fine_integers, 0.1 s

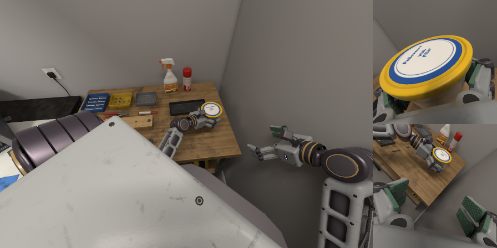R 464 -17 253, 31 67 -68, 95 -28 15, 112. L 570 252 107, 91 -25 -34, -26 -96 -1, 105. Camera 83 47 699, 47 38 -80, 62 -78 0
46384,-1680,25253,-20223,-16198,-10107,11189,56969,25201,10741,24322,-3321,17158,10513

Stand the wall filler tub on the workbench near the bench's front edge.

46343,-1751,25279,-20228,-16185,-10099,11194,54040,21901,9511,24072,-3823,16971,10097
